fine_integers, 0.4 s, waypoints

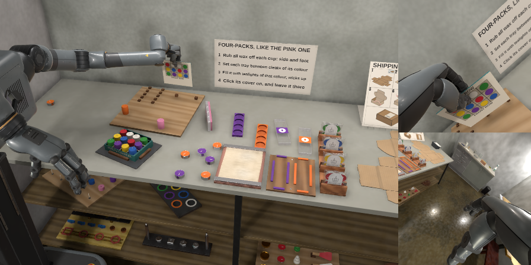R 494 -340 1317, 0 0 -100, 100 0 0, 96, tips 17 -13 122, 29 106 123, 6 107 125, -18 107 121. L 463 794 1052, 2 25 -97, -16 -95 -25, 0, tips 17 -39 123, 24 -53 124, 6 -52 124, -14 -43 56. Base. Camera 935 -901 1883, -17 79 -58, 98 19 -3
49389,-33975,131742,-22224,-22204,16,9600,1683,-1269,12194,2906,10596,12350,560,10700,12461,-1797,10679,12108,46291,79429,105187,-28756,2382,44,0,1664,-3859,12292,2403,-5304,12412,560,-5223,12384,-1360,-4321,5610,0,0,0

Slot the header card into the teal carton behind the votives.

49440,-34017,131719,-22225,-22207,5,9600,1682,-1267,12195,2905,10593,12350,560,10697,12462,-1797,10676,12109,41447,63674,103793,-29041,3984,611,0,1877,-5514,11630,2300,-4506,12124,560,-4458,12026,-1335,-4241,5641,-1,3,-4
